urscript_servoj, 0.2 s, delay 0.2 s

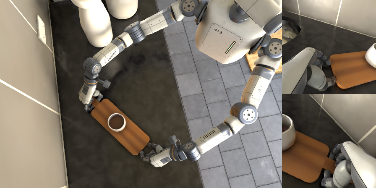R joints 50 40 -20 56 57 -65 4, 598 -345 4, 2 30 -95, 99 -14 -2, 16, tips 16 24 108, 19 66 108, 6 45 63, -10 43 56, -22 42 51. L joints 70 14 -74 40 105 -36 14, 639 -21 20, -9 -69 -71, -99 12 2, 16, tips 13 -26 125, 19 -75 123, 5 -40 64, -10 -38 59, -21 -37 55. Torso joints 576. Camera 698 -15 1109, -23 -15 -96, -55 83 0
servoj([0.8649, 0.6912, -0.3479, 0.9690, 0.9943, -1.1296, 0.0635]) # right
rq_move(211) # right
set_thumb([0.016, 0.024, 0.108]) # right
set_index([0.019, 0.066, 0.108]) # right
set_middle([0.006, 0.045, 0.063]) # right
set_ring([-0.010, 0.043, 0.056]) # right
set_little([-0.022, 0.042, 0.051]) # right
servoj([1.2289, 0.2385, -1.2948, 0.7022, 1.8325, -0.6262, 0.2501]) # left
rq_move(211) # left
set_thumb([0.013, -0.026, 0.125]) # left
set_index([0.019, -0.075, 0.123]) # left
set_middle([0.005, -0.040, 0.064]) # left
set_ring([-0.010, -0.038, 0.059]) # left
set_little([-0.021, -0.037, 0.055]) # left
set_torso([0.576])

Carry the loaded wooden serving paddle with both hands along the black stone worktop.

servoj([0.9342, 0.6779, -0.3633, 0.9348, 0.9988, -1.1936, 0.0648]) # right
rq_move(252) # right
set_thumb([0.020, 0.046, 0.097]) # right
set_index([0.021, 0.045, 0.096]) # right
set_middle([0.006, 0.045, 0.062]) # right
set_ring([-0.010, 0.042, 0.056]) # right
servoj([1.2742, 0.2263, -1.3053, 0.7038, 1.8266, -0.6871, 0.3090]) # left
rq_move(221) # left
set_thumb([0.013, -0.028, 0.125]) # left
set_index([0.021, -0.072, 0.123]) # left
set_little([-0.020, -0.037, 0.055]) # left
